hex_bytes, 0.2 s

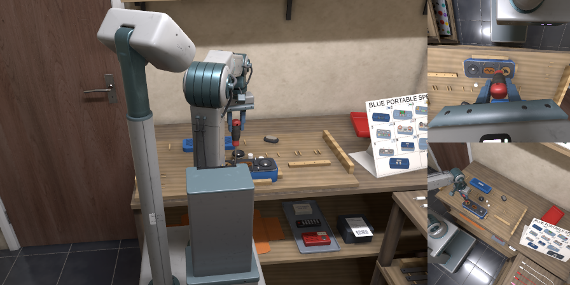R 64 561 1099, 0 100 2, -98 0 -20, 31. Base. Camera 820, -1 49 87, 100 2 0

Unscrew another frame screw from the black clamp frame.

7FE7EA8067DF7ED26BFFF800800800
